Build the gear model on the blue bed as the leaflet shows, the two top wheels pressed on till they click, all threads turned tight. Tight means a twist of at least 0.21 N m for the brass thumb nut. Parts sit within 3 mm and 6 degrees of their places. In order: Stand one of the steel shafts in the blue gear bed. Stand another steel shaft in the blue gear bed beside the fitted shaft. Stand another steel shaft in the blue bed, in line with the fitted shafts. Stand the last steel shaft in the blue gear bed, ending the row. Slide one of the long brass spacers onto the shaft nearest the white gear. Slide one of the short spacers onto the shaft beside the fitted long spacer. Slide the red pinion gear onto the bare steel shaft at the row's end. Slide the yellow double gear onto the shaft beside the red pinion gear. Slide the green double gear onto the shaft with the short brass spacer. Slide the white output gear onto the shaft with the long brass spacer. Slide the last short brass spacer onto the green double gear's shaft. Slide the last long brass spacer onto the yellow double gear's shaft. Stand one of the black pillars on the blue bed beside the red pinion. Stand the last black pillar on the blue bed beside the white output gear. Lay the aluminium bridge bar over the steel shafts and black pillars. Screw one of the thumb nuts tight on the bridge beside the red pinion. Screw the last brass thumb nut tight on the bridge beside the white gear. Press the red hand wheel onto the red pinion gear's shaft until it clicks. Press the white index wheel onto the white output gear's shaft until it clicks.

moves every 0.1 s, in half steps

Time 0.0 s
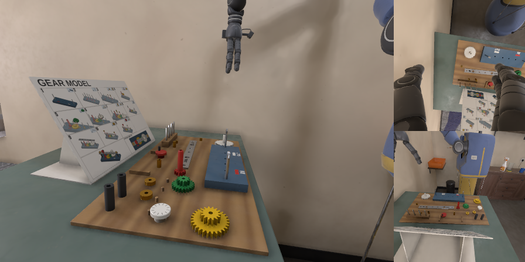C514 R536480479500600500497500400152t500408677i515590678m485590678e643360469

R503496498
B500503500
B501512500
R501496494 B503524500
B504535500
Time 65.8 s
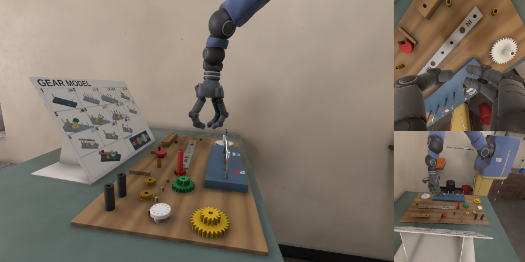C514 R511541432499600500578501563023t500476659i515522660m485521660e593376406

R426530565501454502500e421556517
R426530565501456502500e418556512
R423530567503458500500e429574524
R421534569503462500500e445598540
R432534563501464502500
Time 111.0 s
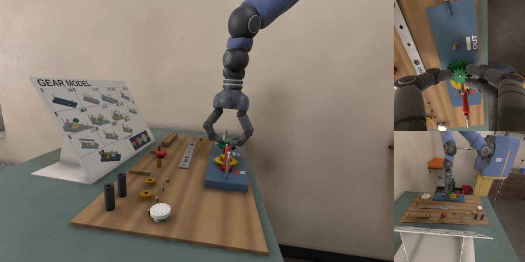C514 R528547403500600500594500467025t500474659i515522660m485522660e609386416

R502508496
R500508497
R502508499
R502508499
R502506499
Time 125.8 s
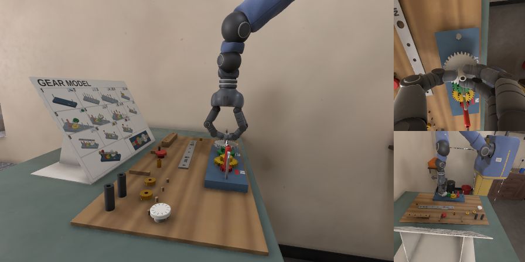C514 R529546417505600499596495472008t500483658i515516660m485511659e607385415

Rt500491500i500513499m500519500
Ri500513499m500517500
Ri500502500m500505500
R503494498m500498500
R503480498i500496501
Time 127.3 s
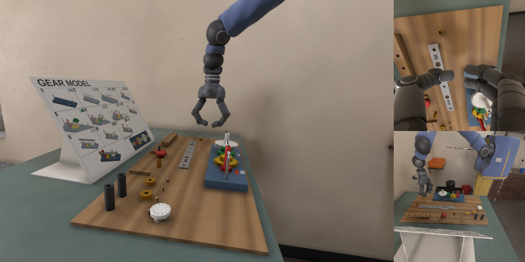C514 R516543452503600498596497472019t500479657i515520659m485520659e598390417

R468538589t500498501i500502501
R474538577503500505500
R479536560
R487532537m500501500
R494526516
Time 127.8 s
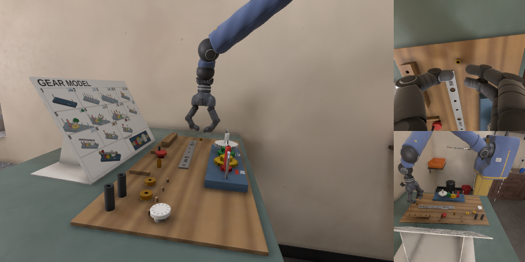C514 R509554471501600499596499472022t500477658i515521660m485521660e589402421

R498518504
R502510499
R503504498
R500502497501500502500
R500500497
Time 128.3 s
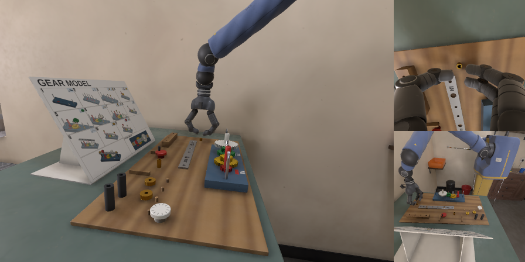C514 R508558471500600500596500472022t500477658i515521660m485522660e588405422

hold
hold
hold
R502506496
R502520496
R503528498
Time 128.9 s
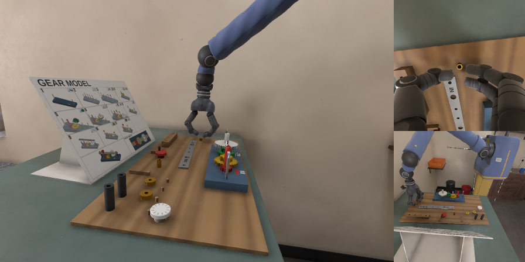C514 R508560471500600500596500472022t500477658i515521660m485522660e588406423

R500526497
R502520496
R503512498
R503504498
hold
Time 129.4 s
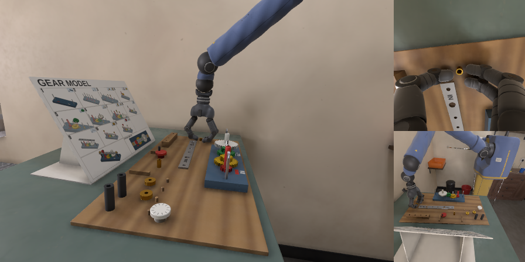C514 R508566471500600500596500472022t500477658i515521660m485521660e586410424

Rt500504500i500496500m500496500
Rt500505500i500495500m500495500
Rt500505500
Rt500504500i500495500m500495500
Ri500495500m500495500
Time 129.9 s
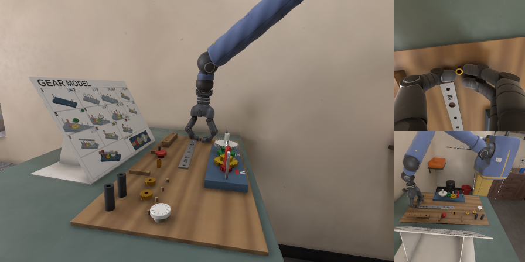C514 R508566471500600500596500472011t500483658i515516660m485516660e586410424

Rt500503500
Rt500503500i500495500m500495500
Rt500498500i500501500m500496500
Rt500498500i500501500m500495500
Rm500495500
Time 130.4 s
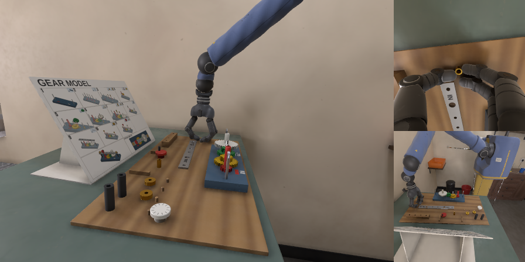C514 R508566471500600500596500472007t500482658i515514660m485509660e586410424

Rt500502499i500498500m500501500
Rt500504498i500497499m500501499
Rt500504499
Ri500497499m500500499
hold
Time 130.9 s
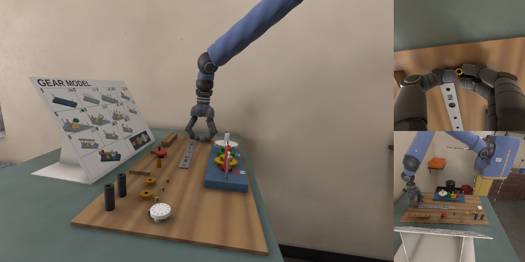C514 R508566471500600500596500472004t500484658i515513660m485509659e586410424

hold
R502480496
R503460493
R506434481
R512418462
